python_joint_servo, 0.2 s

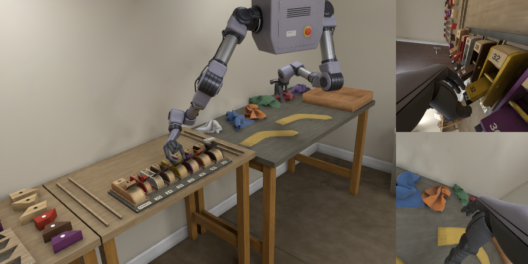R joints -29 -4 127 158 57 -161, 330 -195 1021, 7 -13 -99, 94 -32 11, 96, tips 15 -12 123, 26 105 124, 5 106 125, -16 106 122, -40 102 103. L joints -38 41 85 19 -98 99, -25 594 950, -65 -26 -71, 36 -93 1, 37, tips 15 -21 124, 23 -73 125, 5 -73 125, -11 -40 66, -27 -38 59. Torso joints 787. Base. Camera -1446 1015 1698, 87 -32 -39, -37 -93 -6
right.servo_j([-0.513, -0.069, 2.211, 2.755, 1.002, -2.804])
right.gripper.move(0.096)
right.move_thumb(0.015, -0.012, 0.123)
right.move_index(0.026, 0.105, 0.124)
right.move_middle(0.005, 0.106, 0.125)
right.move_ring(-0.016, 0.106, 0.122)
right.move_little(-0.040, 0.102, 0.103)
left.servo_j([-0.662, 0.709, 1.479, 0.333, -1.712, 1.725])
left.gripper.move(0.037)
left.move_thumb(0.015, -0.021, 0.124)
left.move_index(0.023, -0.073, 0.125)
left.move_middle(0.005, -0.073, 0.125)
left.move_ring(-0.011, -0.040, 0.066)
left.move_little(-0.027, -0.038, 0.059)
torso.move(0.787)
base.move(0.000, 0.000, 0.000)

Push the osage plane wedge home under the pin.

left.servo_j([-0.665, 0.714, 1.484, 0.346, -1.726, 1.732])
left.move_thumb(0.015, -0.020, 0.124)
left.move_middle(0.005, -0.074, 0.125)
left.move_ring(-0.012, -0.041, 0.066)
